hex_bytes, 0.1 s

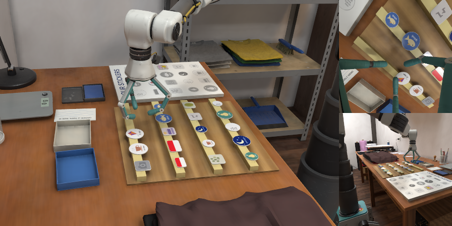R -58 602 991, 0 100 0, 46 0 -89, 47, tips 0 -30 167, 26 15 167, -26 15 167. Base. Camera 636, 3 50 87, 100 -6 0

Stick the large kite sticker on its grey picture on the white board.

7A389182F800800800BA7800800800800800800800800800800800800
